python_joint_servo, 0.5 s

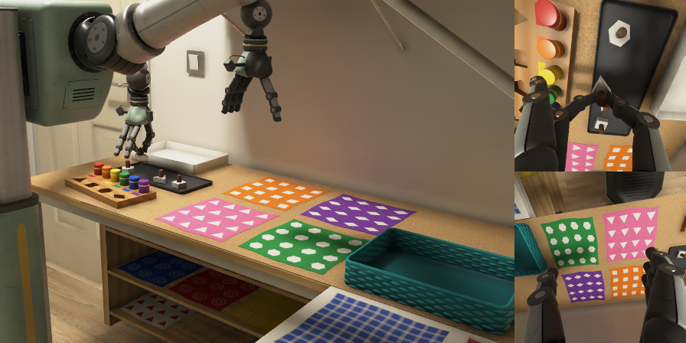R joints 162 64 -145 130 -84 28 54, 380 -363 1111, 0 1 -100, 1 100 0, 126, tips 0 -75 145, 23 74 147, 0 74 147, -23 74 147. L joints 102 38 -120 109 -65 1 -16, 488 204 893, 1 0 -100, 100 9 1, 11, tips 0 17 144, 23 -85 142, 0 -11 146, -23 -84 143. Torso joints 758. Base. Camera -724 -1275 1373, 75 60 -28, 64 -77 3
right.servo_j([2.822, 1.118, -2.535, 2.265, -1.466, 0.488, 0.935])
right.gripper.move(0.126)
right.move_thumb(0.000, -0.075, 0.145)
right.move_index(0.023, 0.074, 0.147)
right.move_middle(0.000, 0.074, 0.147)
right.move_ring(-0.023, 0.074, 0.147)
left.servo_j([1.786, 0.666, -2.100, 1.909, -1.142, 0.024, -0.275])
left.gripper.move(0.011)
left.move_thumb(0.000, 0.017, 0.144)
left.move_index(0.023, -0.085, 0.142)
left.move_middle(0.000, -0.011, 0.146)
left.move_ring(-0.023, -0.084, 0.143)
torso.move(0.758)
base.move(0.000, 0.000, 0.000)

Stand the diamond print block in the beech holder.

right.servo_j([2.818, 1.119, -2.537, 2.266, -1.462, 0.483, 0.937])
left.servo_j([1.761, 0.605, -2.062, 2.136, -1.164, -0.069, -0.110])
left.gripper.move(0.000)
left.move_thumb(0.000, 0.010, 0.142)
left.move_index(0.023, -0.089, 0.139)
left.move_middle(0.000, 0.000, 0.141)
left.move_ring(-0.023, -0.081, 0.144)
torso.move(0.760)
